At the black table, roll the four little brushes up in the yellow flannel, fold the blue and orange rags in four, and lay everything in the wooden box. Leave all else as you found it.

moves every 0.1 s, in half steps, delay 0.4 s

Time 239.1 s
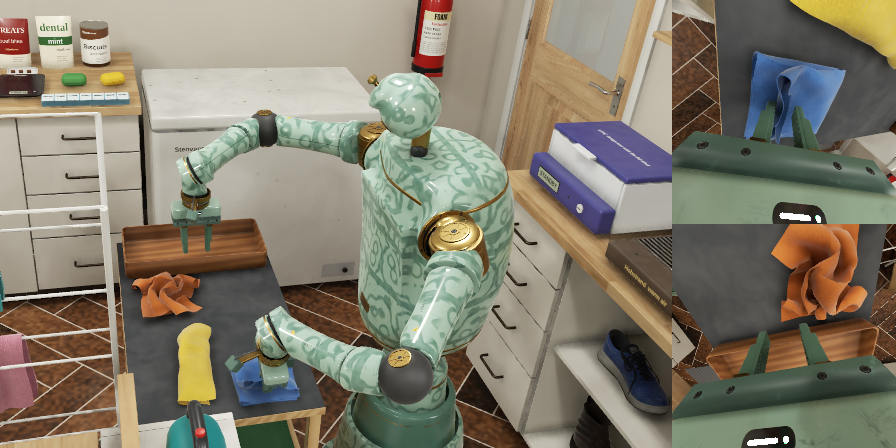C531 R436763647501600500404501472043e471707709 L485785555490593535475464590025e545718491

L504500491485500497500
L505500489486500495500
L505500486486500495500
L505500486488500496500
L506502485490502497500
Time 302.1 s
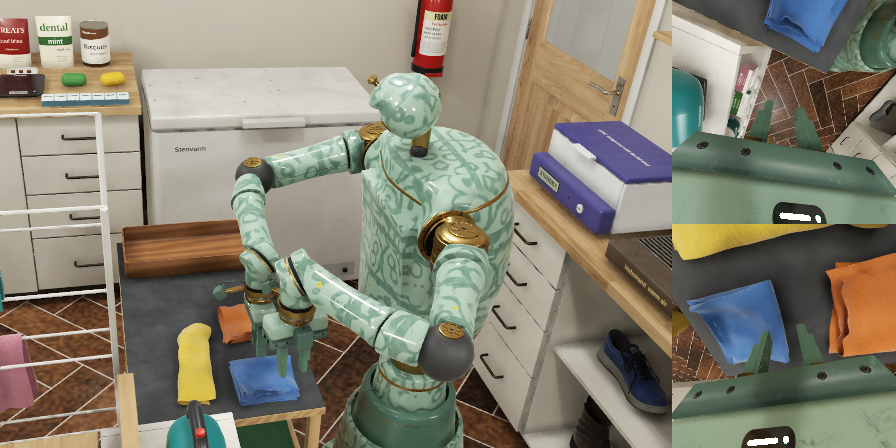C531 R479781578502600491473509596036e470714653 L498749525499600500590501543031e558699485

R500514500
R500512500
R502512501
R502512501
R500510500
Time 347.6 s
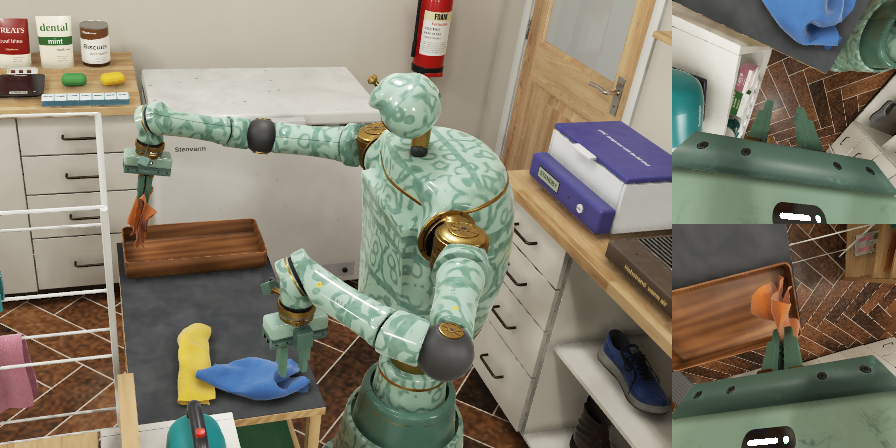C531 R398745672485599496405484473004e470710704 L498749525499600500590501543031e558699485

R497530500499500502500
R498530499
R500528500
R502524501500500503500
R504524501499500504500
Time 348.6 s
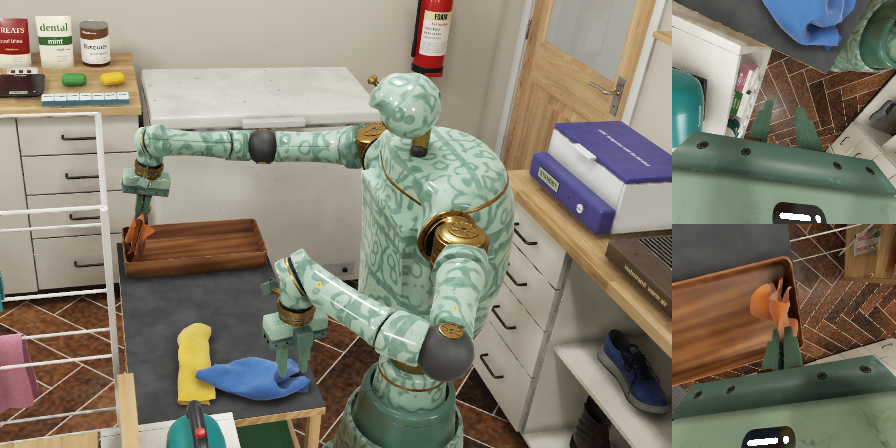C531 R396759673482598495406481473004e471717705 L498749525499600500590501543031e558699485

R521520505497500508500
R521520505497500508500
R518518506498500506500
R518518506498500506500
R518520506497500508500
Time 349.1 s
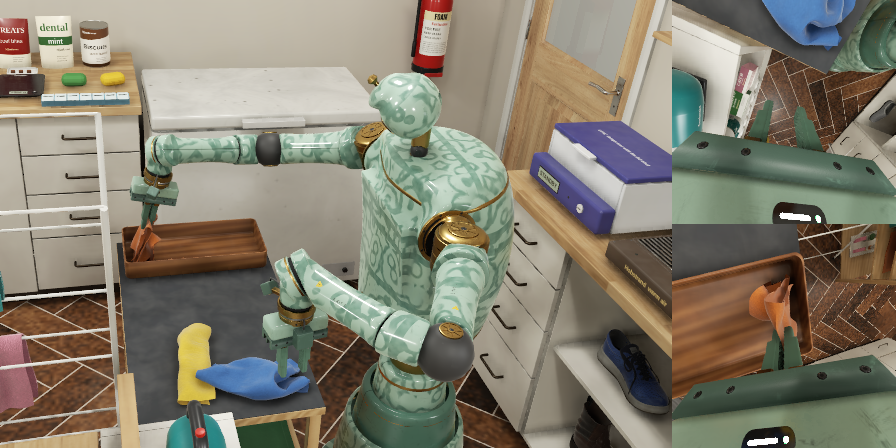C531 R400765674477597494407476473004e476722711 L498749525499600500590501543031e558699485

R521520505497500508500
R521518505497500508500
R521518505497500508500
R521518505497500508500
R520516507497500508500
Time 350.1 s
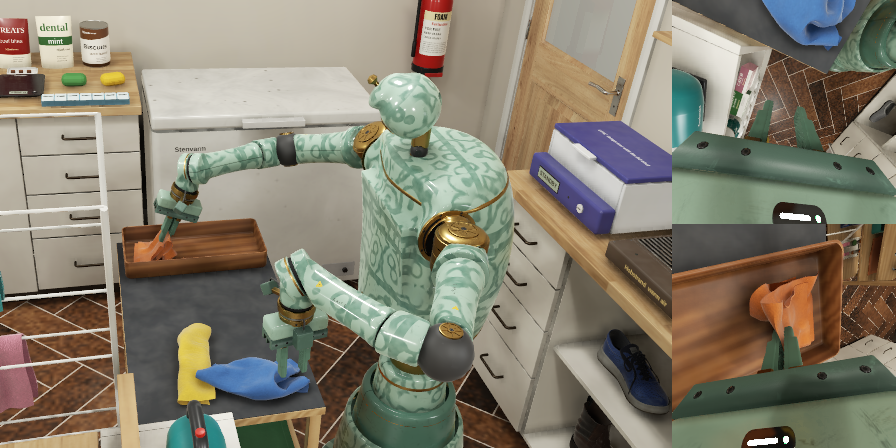C531 R411776677463592489411462475004e489728727 L498749525499600500590501543031e558699485

R517508504498500506500
R514506505
R510506503499500502500
R506502499499500502500
R503500500
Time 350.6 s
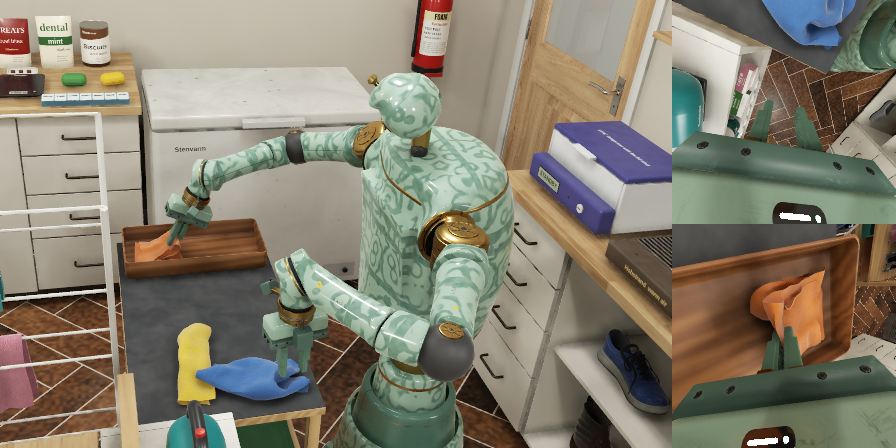C531 R415779678458590488414456475004e493728731 L498749525499600500590501543031e558699485

hold
hold
R502504501500500503500
R504506501499500504500
R504508501498500506500
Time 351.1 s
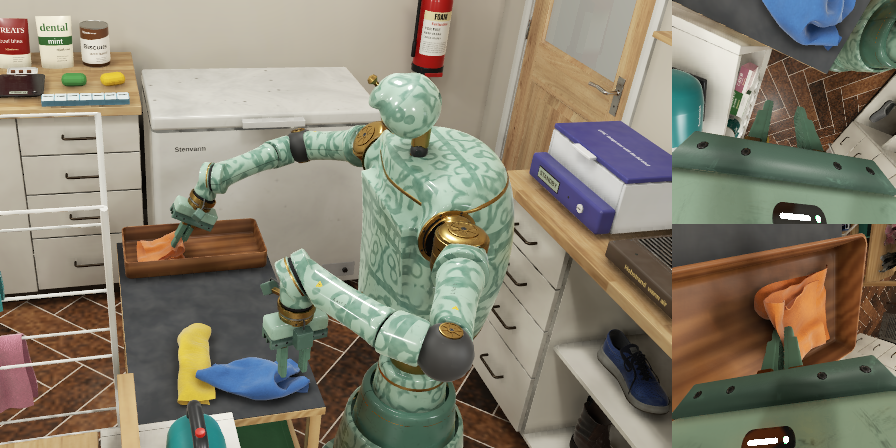C531 R417781678456589487415454476004e495728733 L498749525499600500590501543031e558699485

R504506501
hold
R502500501499500502500
hold
hold
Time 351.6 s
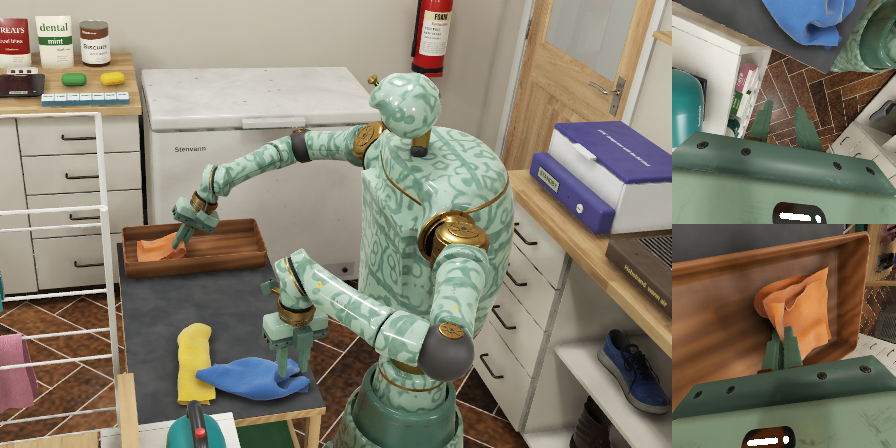C531 R418782679453587487416451476004e497728734 L498749525499600500590501543031e558699485

hold
R500498500500500500521
hold
hold
hold
hold
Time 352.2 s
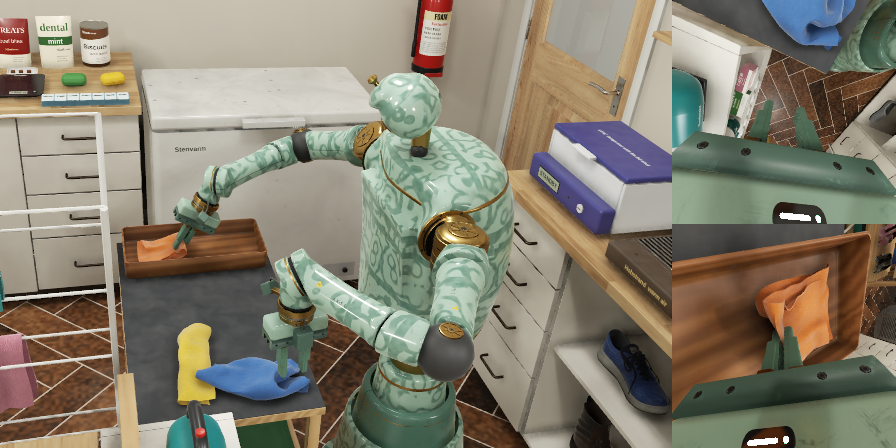C531 R418782679452587486417450476004e497728735 L498749525499600500590501543031e558699485

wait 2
R502500501
hold
R504498501
R507496500
R510494503501500498500
R514492505
R517492504501500498500
R518490506501500496500
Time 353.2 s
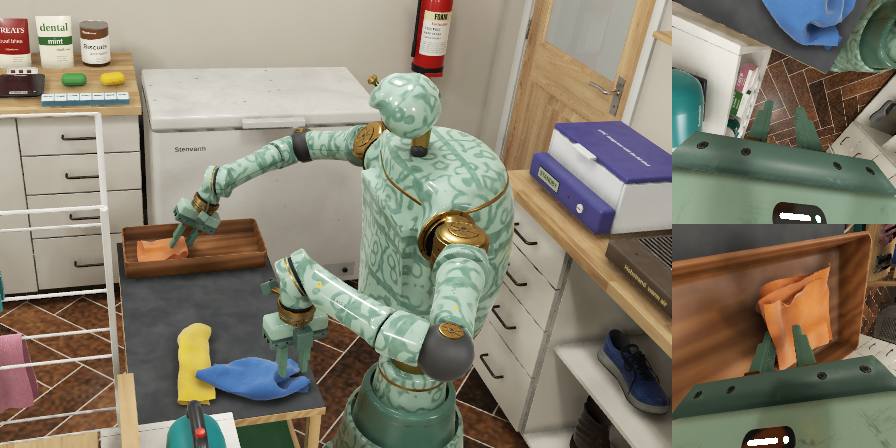C531 R418782679452587486417450476025e497728735 L498749525499600500590501543031e558699485

R518490506
R517488504501500496500
R517486504502500494500
R518482506502500494500
R520478507503500492500
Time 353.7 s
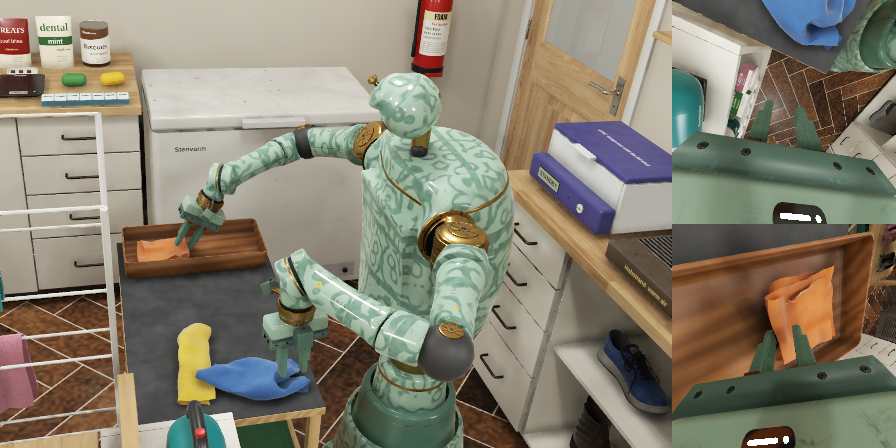C531 R422781680454588487416452476025e499726737 L498749525499600500590501543031e558699485

R520474507503500490500
R518474506504500488500
R517476504504500488500
R515480503503500490500
R512484504502500494500
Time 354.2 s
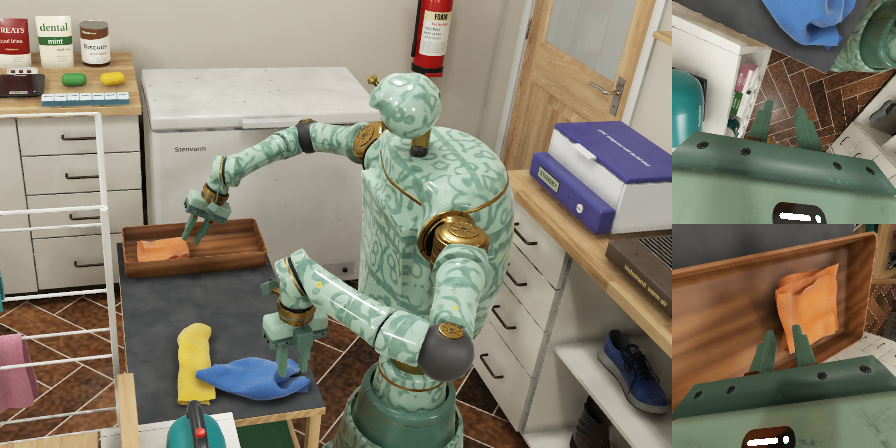C531 R427776681459590488413457475025e500722739 L498749525499600500590501543031e558699485

R508492503
hold
hold
hold
hold
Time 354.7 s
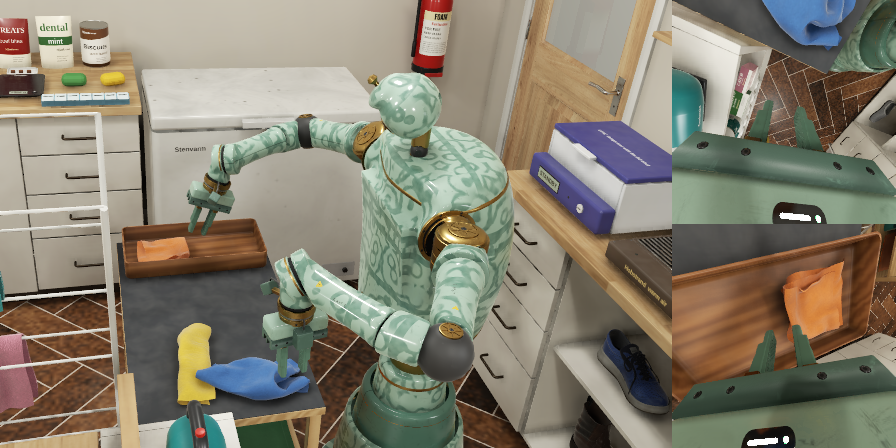C531 R431771682467594491410466474025e499719740 L498749525499600500590501543031e558699485

R490500493501500496476
R479502488501500491500
R472506485503500490500
R468506482504500491500
R465506480505500489500
R463506479505500486500
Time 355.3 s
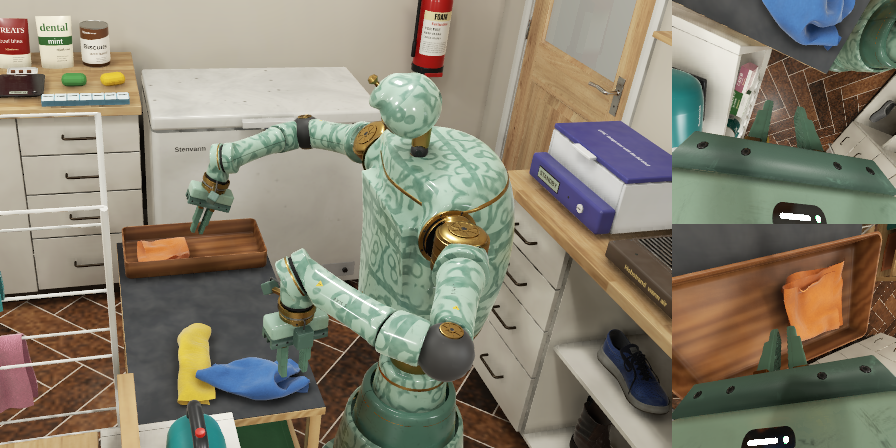C531 R430771682469595491409468474000e498720739 L498749525499600500590501543031e558699485

R463508479505500486500
R465508480504500488500
R468508482503500490500
R474508484503500490500
R476512485504500491500
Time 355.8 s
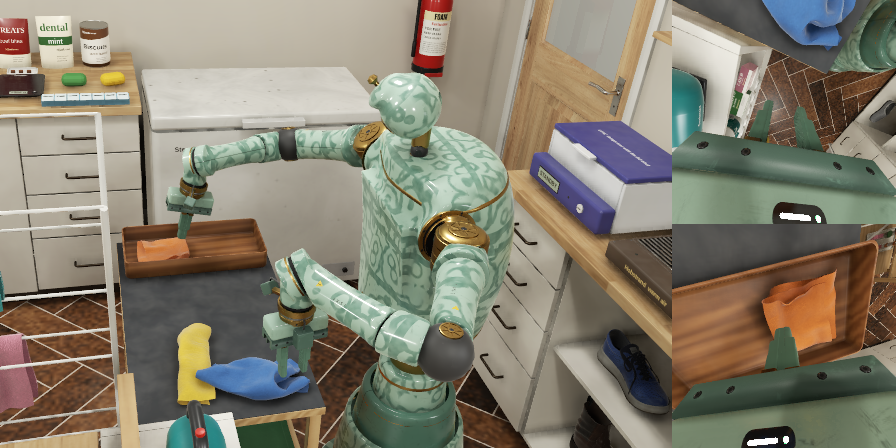C531 R420773677481598494406480473000e487724727 L498749525499600500590501543031e558699485

R478516487504500491500
R482520487504502491500
R484520488504500491500
R487520491503500492500
R492516494502500494500
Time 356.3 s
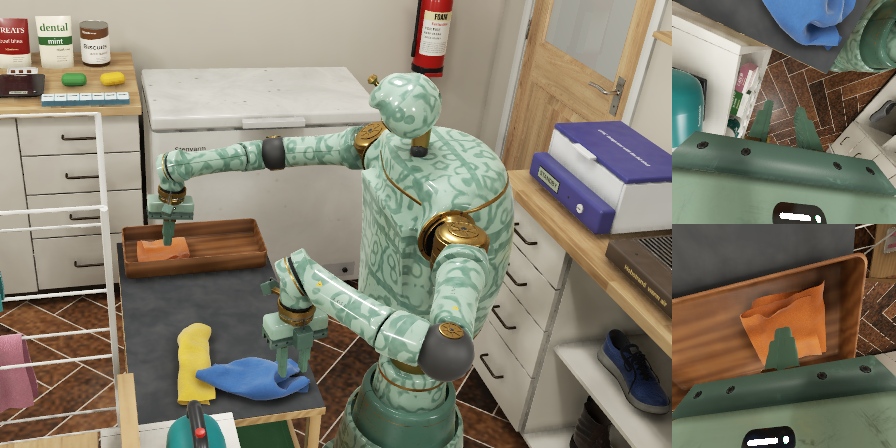C531 R413776672491600497404491472000e478726714 L498749525499600500590501543031e558699485

R497514498
R498512499501500498500
R500512500
R500510500
R500510503500500500500
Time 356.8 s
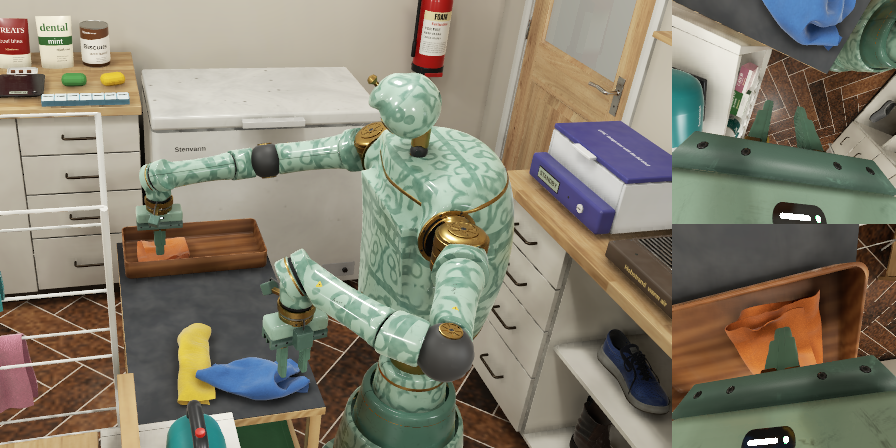C531 R409781670499600500404499472000e474726703 L498749525499600500590501543031e558699485

R500506500
R500504500
R500504500
hold
hold
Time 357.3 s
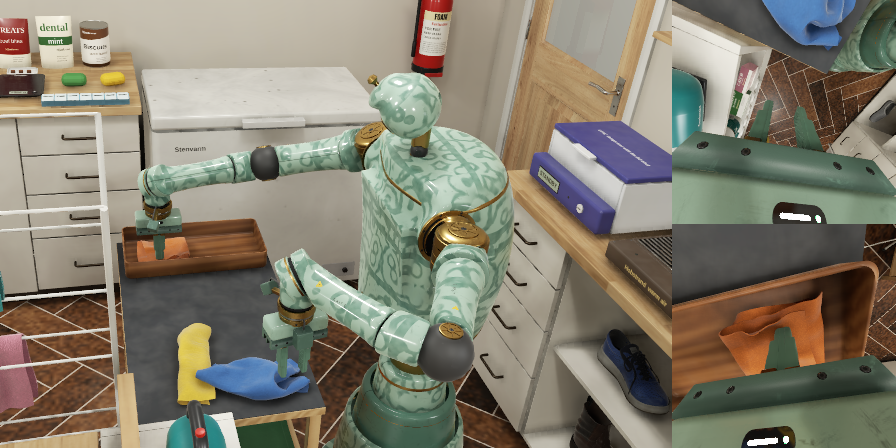C531 R409784670500600500404500473000e473727701 L498749525499600500590501543031e558699485

hold
R502500501
R502502501501500498500
R500502500
R501502498500500500500
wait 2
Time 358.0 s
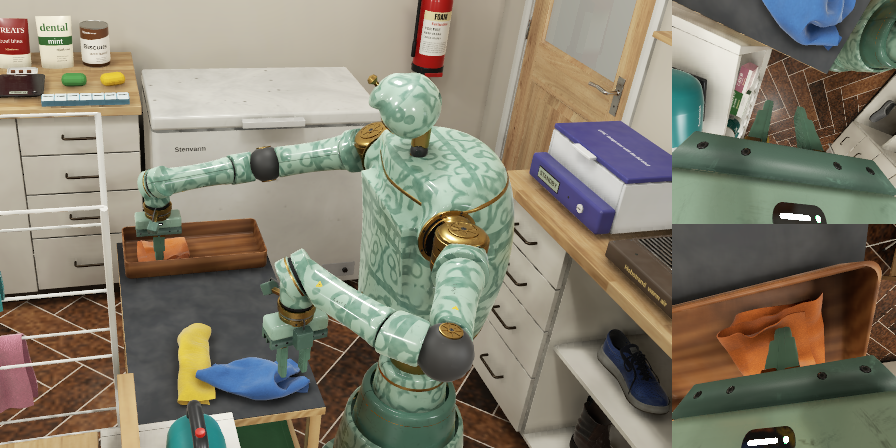C531 R409785670500600500404500473000e473728701 L498749525499600500590501543031e558699485

hold
R500500500
R500502500
R500502500
R500502500
hold
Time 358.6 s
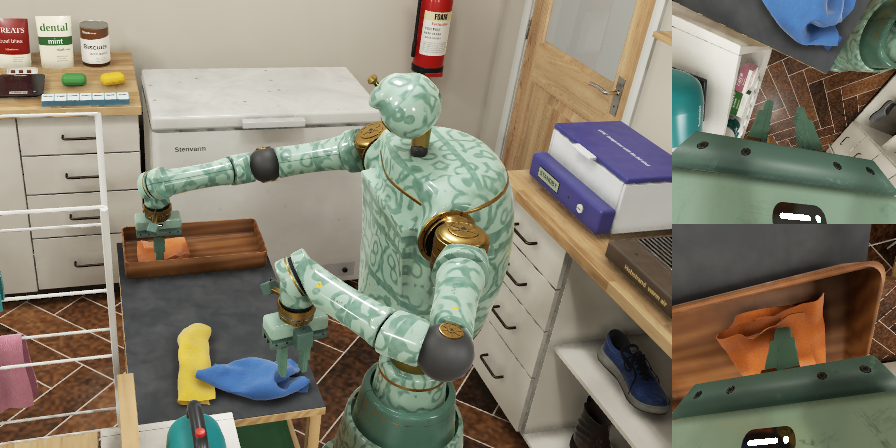C531 R409786670501600500404501473000e473728701 L498749525499600500590501543031e558699485

hold
R498500499500502500500
R497500498
R493500495500504500500
R492500497500506500500
R492500494500506500500
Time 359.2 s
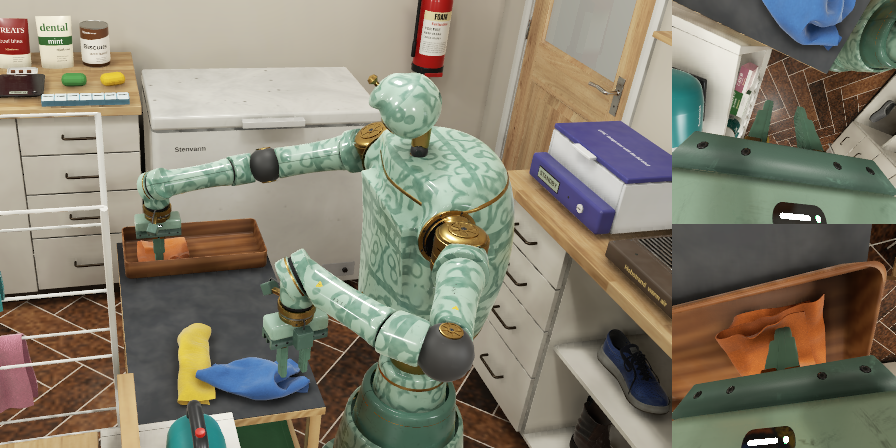C531 R408786669501600500404501473000e473728700 L498749525499600500590501543031e558699485

R492500494500506500500
R492500494500506500500
R493500495500506500500
R495500497
R495500497499502502500
